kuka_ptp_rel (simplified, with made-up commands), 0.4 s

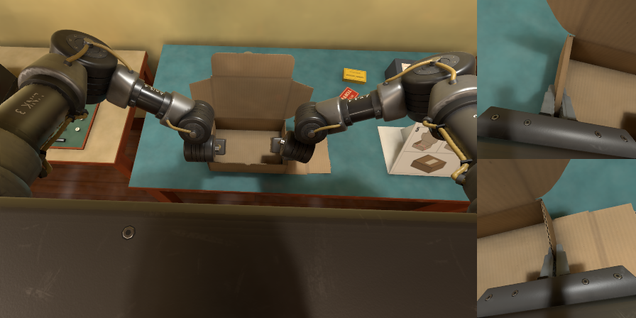R joints 69 18 -122 100 -47 -54 -16, 484 -143 28, 48 0 -88, -1 -100 0, 2. L joints 72 10 -124 102 -56 -55 -1, 466 106 45, 49 0 -87, -1 -100 0, 9. Torso joints 874. Base. Camera 108 2 746, 40 1 -92, 3 -100 0

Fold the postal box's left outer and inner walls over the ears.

R: GRIP(20.4)
L: PTP_REL {A1 0.00, A2 -0.01, A3 0.01, A4 0.02, A5 -0.05, A6 -0.02, A7 0.05}
L: GRIP(4.3)
